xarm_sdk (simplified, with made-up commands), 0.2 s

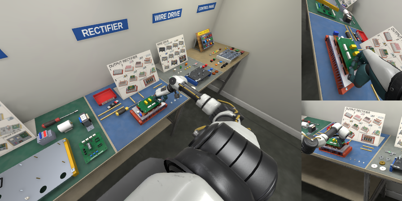R 429 -442 82, 6 7 -100, 71 70 9, 1, tips 17 35 106, 18 57 108, 6 45 63, -10 42 56, -22 42 51. Base. Head -39 48. Camera 53 -57 698, 52 -42 -75, -63 -77 0
arm.set_servo_cartesian([428.8, -441.8, 81.7, 174.9, -0.4, 134.6])
arm.set_gripper_position(5)
arm.move_thumb(16.5, 35.3, 105.9)
arm.move_index(18.4, 56.6, 108.3)
arm.move_middle(6.4, 45.0, 63.0)
arm.move_ring(-9.8, 42.3, 56.0)
arm.move_little(-21.9, 41.6, 50.7)
base.move(0.0, 0.0, 0.0)
head.move(-39.3, 48.0)

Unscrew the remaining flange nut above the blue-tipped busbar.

arm.set_servo_cartesian([428.1, -441.6, 81.6, 175.0, -0.5, 134.5])
arm.set_gripper_position(0)
arm.move_thumb(17.0, 36.8, 105.0)
arm.move_index(18.9, 54.6, 107.3)
arm.move_middle(6.4, 44.3, 62.7)
arm.move_ring(-9.9, 42.4, 55.9)
arm.move_little(-21.4, 41.2, 51.0)
base.move(-0.1, -0.1, 0.0)
